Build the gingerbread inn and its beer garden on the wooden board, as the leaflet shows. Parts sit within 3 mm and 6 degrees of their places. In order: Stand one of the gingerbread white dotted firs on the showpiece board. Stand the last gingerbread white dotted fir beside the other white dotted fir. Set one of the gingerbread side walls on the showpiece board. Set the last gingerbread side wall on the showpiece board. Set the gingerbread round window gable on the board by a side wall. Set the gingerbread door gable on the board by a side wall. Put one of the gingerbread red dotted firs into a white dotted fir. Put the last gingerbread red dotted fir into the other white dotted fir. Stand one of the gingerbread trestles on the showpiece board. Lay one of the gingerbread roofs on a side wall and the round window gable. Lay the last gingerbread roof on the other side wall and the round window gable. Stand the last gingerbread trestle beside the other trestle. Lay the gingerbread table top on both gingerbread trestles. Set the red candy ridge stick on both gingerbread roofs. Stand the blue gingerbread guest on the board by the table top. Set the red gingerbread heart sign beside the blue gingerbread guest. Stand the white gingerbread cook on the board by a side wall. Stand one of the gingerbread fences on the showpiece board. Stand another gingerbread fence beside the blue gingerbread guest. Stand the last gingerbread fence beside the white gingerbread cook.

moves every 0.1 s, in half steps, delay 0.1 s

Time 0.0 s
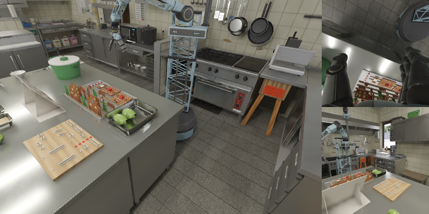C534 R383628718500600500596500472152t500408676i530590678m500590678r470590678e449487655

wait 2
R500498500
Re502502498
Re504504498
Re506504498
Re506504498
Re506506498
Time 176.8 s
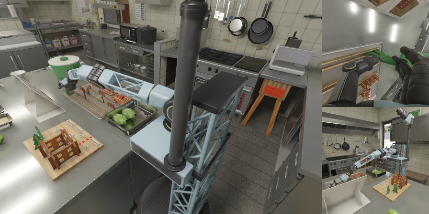C534 R300681573447573542442432545037t500497672i530576678m500557680r470576678e418598468

R500482502e496494494
R500462500t500504496
R500448500t500507494m500497500
R500452500t500508493m500496500
R500470500t500508493
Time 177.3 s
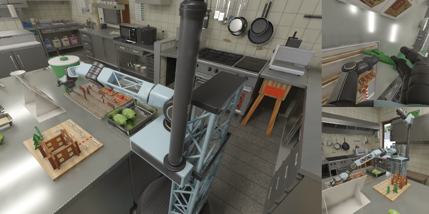C534 R300674573447573543443432545034t500497671i530576678m500554680r470576678e418593466

R498484500t500507496
R500492500500502500500t500505499
Rt500504501
hold
R500496500
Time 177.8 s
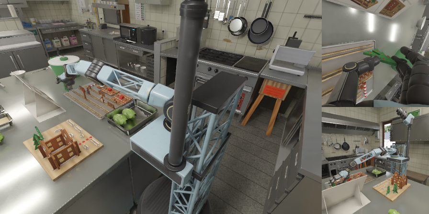C534 R300670573447573543443432546032t500501669i530576678m500556680r470576678e418591465

R500482500
R500462500
R500432500
R500410500
R500396500
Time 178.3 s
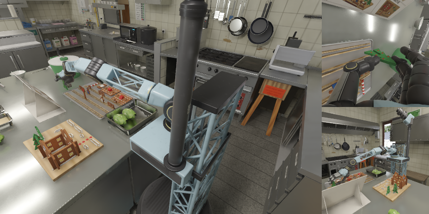C534 R300662573447573543443432546032t500501670i530576678m500556680r470576678e418587465

R502394498
R500394494500498500500
R499396486500494500500e510454490
R497410464500486498500
R494424438500478498500
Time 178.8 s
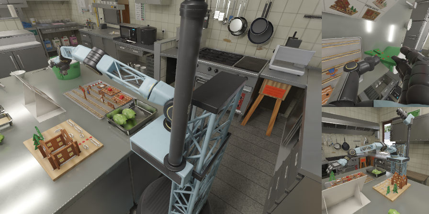C534 R299633571446573542442432544032t500501670i530576678m500556680r470576678e421573463

R495440418500470498500
R496456406500466498500
R498470402498466498500
R498476400498466496500
R502482398498464496500e523442473
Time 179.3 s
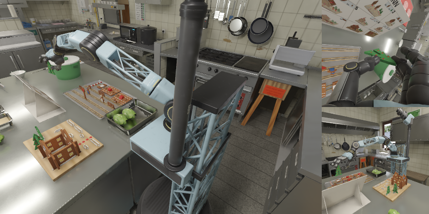C534 R298619549438573527431432527032t500501670i530576678m500556680r470576678e426551454

R504486398498464496500
R506490398498464496500
R510490400500464498500
R512492399498464498500
R514492399498464496500
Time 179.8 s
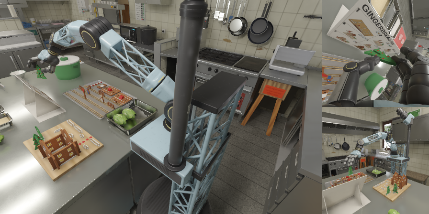C534 R299615521434575506425434502032t500501670i530576678m500556680r470576678e434535447

R516492399498464496500
R520492399498464496500e519472483
R522490401498464496500
R524492401498464496500
R526492403498464496500
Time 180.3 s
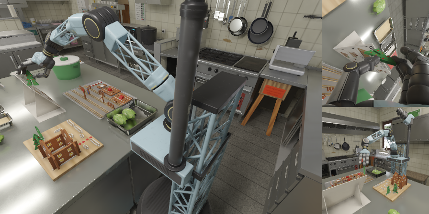C534 R304612492438576484427435477032t500501670i530576678m500556680r470576678e440525443

R528494403500464496500
R530498403500464496500
R532502403498464496500e509484482
R536510406498464496500
R536520408498464496500
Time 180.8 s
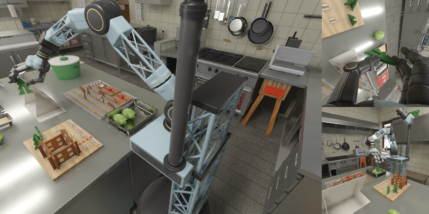C534 R313611465448578465438437454032t500501670i530576678m500556680r470576678e446518438

R535540419500466496500
R529562433500472496500
R518586457498482498500e476524503
R509600482498492498500
R504604498
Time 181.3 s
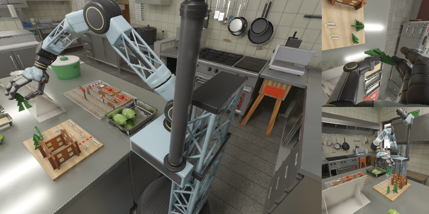C534 R321624444461579452451438438032t500501670i530576678m500556680r470576678e445519436

R500598502
R500582502500500500500
R500566502
R502546500e484520505
R502530500
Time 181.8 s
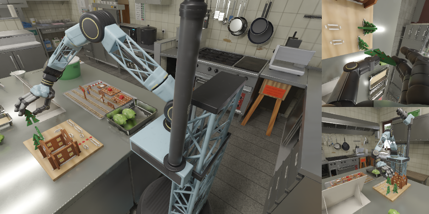C534 R322648444462579451451438438032t500501670i530576678m500556680r470576678e437529442

R500514500
R500502500
hold
hold
hold
